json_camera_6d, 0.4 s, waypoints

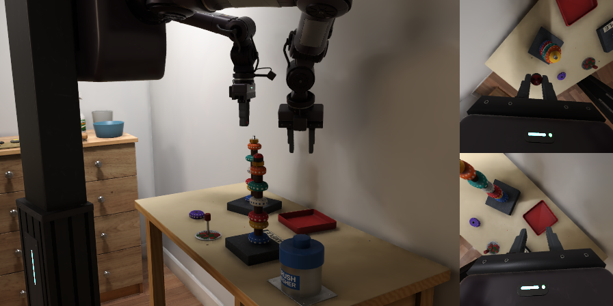R 190 -14 1180, 10 84 54, 98 2 -22, 40. L 46 -99 1404, 2 98 19, -30 19 -93, 22. Base. Camera 1214, -2 -98 -20
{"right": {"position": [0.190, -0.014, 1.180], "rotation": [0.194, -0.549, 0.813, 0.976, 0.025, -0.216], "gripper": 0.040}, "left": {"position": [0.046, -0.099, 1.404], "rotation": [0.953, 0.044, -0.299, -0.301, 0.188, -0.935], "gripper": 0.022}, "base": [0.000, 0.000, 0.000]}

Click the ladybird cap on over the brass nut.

{"right": {"position": [0.190, -0.014, 1.180], "rotation": [0.194, -0.548, 0.814, 0.976, 0.026, -0.215], "gripper": 0.040}, "left": {"position": [0.064, -0.094, 1.372], "rotation": [0.961, 0.042, -0.275, -0.278, 0.189, -0.942], "gripper": 0.000}, "base": [0.000, 0.000, 0.000]}
